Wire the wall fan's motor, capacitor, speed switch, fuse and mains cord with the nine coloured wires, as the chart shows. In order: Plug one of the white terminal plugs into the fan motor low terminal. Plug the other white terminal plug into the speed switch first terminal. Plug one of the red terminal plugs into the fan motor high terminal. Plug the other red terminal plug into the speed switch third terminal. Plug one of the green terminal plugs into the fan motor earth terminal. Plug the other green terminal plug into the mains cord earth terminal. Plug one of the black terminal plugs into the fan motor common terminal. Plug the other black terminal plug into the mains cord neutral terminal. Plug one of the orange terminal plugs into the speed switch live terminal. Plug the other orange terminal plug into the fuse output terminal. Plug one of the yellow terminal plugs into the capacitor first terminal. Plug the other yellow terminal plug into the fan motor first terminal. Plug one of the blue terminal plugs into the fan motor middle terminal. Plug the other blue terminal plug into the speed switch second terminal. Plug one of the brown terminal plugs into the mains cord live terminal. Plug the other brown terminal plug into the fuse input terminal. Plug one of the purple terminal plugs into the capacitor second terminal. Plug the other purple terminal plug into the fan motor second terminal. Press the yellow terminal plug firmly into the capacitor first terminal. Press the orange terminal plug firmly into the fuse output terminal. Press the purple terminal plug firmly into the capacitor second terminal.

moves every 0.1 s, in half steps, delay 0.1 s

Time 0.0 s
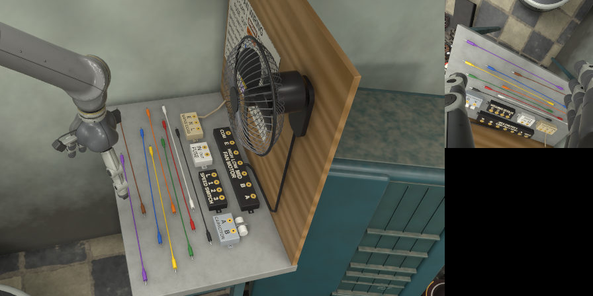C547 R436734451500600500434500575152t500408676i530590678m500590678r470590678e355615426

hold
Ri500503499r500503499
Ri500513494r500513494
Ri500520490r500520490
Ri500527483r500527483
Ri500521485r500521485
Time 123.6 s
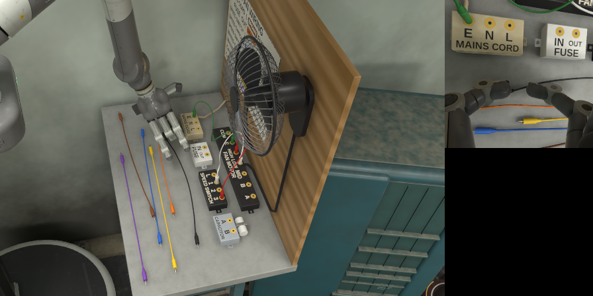C547 R472790539542591496526484405020t500477658i530625657m500520660r470625657e428631525

hold
R500500500502502500500
R500496500514516505500
R500492498525530510500
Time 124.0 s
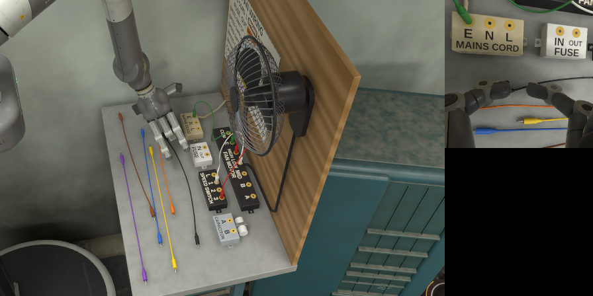C547 R472790540540592497521488403020t500477658i530625657m500520660r470625657e430630523

R500488496531538515500
R498486498533540517500
R494486501532540519500
R494486501532540523500t500501500
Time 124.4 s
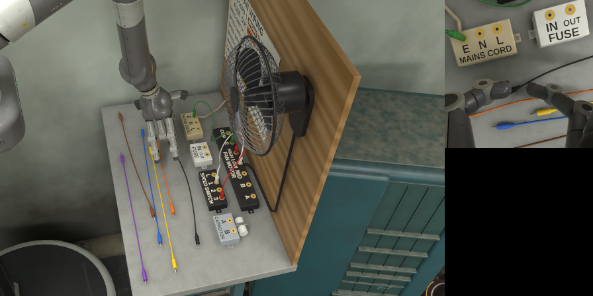C547 R471787539530595509491512401020t500477658i530625657m500520660r470625657e441627507

R496488502530540525500
R494490501528540525500
R492494501526540527500
R492496501523540528500
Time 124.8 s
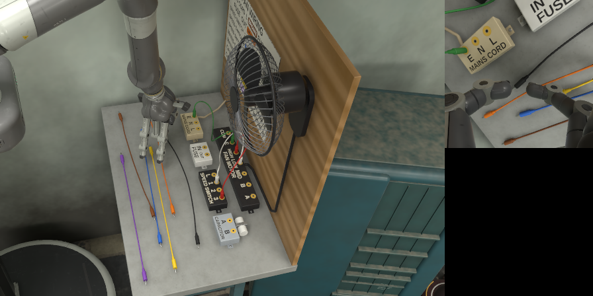C547 R469785540516596521457526413019t500478658i530625657m500520660r470625657e450627490

R494498501521540530500
R492502501519540530500
R492506501517542530500
R492510499513542531500
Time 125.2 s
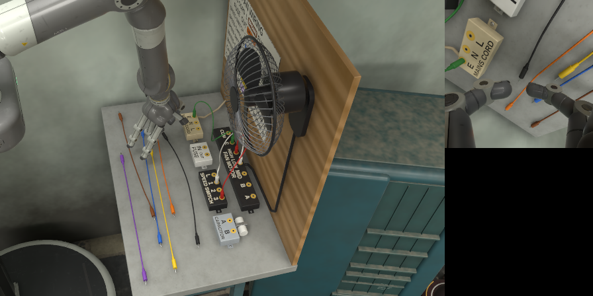C547 R467785541504595532427524436019t500478658i530625657m500520660r470625657e452628483

R494512501509542531500
R495512506507544529500
R496514502503544528500
R500512496501544528500
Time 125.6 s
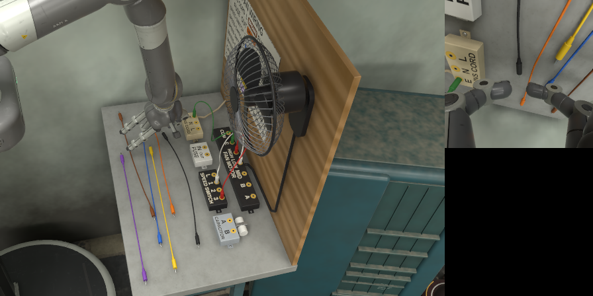C547 R466788541494592538406507466019t500478658i530625657m500520660r470625657e449630495

R500510500498544526500
R500510502496540522500
R498506500497524512500
hold
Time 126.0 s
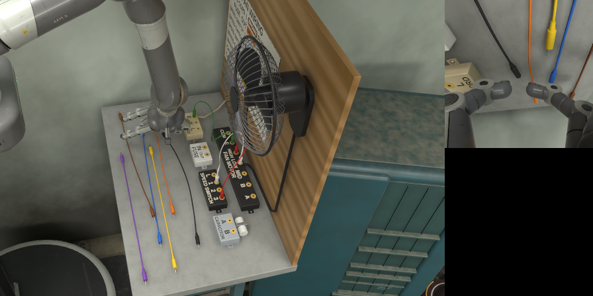C547 R466790541490592538401491494019t500478658i530625657m500520660r470625657e447632501

R502498498500500500500
hold
hold
R500496500499478492500
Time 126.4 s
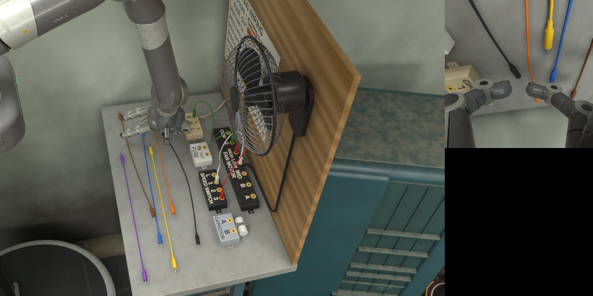C547 R466790541490592538401491494019t500478658i530625657m500520660r470625657e447632501

R500490500496456484500
R500486500494448479500
R498484498494448477500
R500484496492448477500
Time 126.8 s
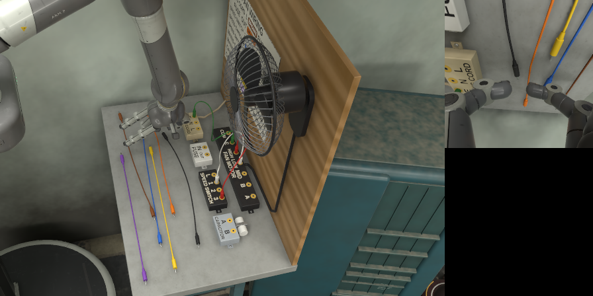C547 R466787541491594531409505458019t500478658i530625657m500520660r470625657e444628503

R499488494492448477500
R498490496490448477500
R501492494490450475500
R499494494488450475500
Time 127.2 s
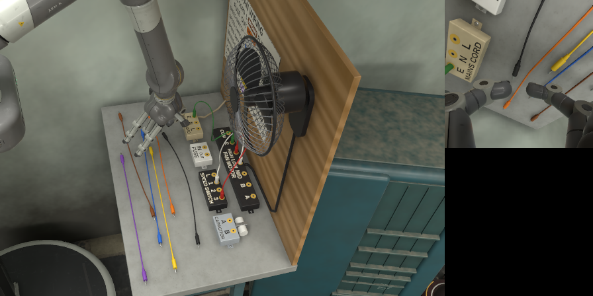C547 R466785539498597523435516426019t500478658i530625657m500520660r470625657e440624506

R497496494487450473500
R498500496487450473500
R496504496486450475500
R499506494484450474500
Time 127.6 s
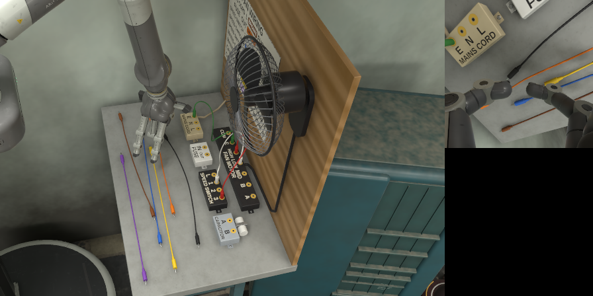C547 R466785538510598514473517405019t500478658i530625657m500520660r470625657e437622509

R499506494483452472500
R496510496483452472500
R496512496482452474500e467514547
R498514498480454476500e460516557
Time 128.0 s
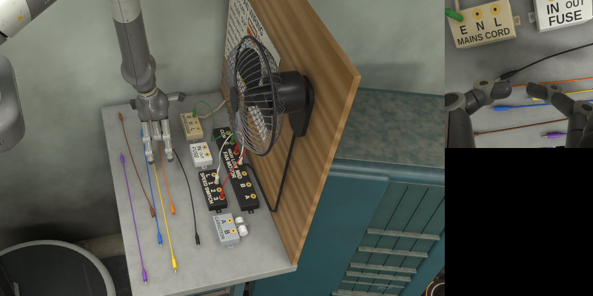C547 R466787537526596509513505401019t500478658i530625657m500520660r470625657e432624517

R496512500480454476500e456520558
R496510500480454476500e452522558
R496508500482458478500
R500504500487476487500
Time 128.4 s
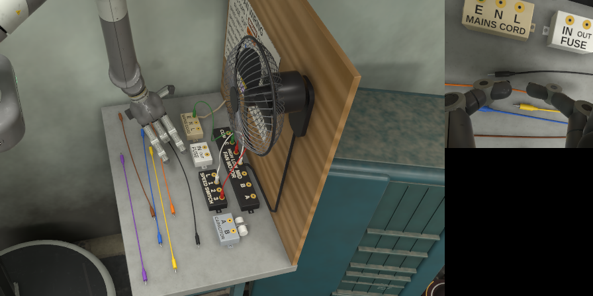C547 R466789537540592507546487412019t500478658i530625657m500520660r470625657e423628528

R500502498
R500500500500500498500
hold
hold
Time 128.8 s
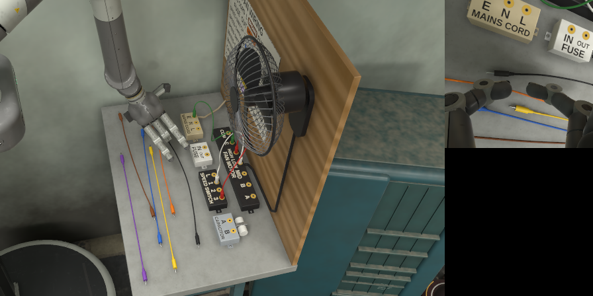C547 R466789537542591506548484414019t500478658i530625657m500520660r470625657e421629530

R513504507
R531508515
R538514520
R538522520
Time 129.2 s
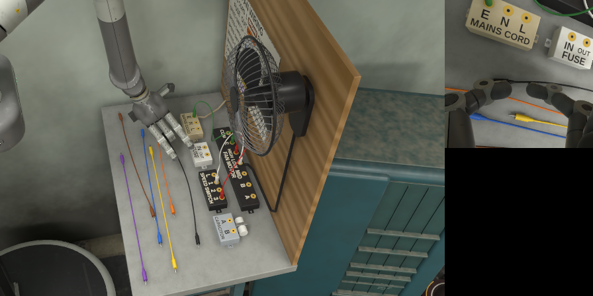C547 R471791539542591506548484414019t500478658i530625657m500520660r470625657e422632530

R525528514
R511528507
R504524500
R500518498
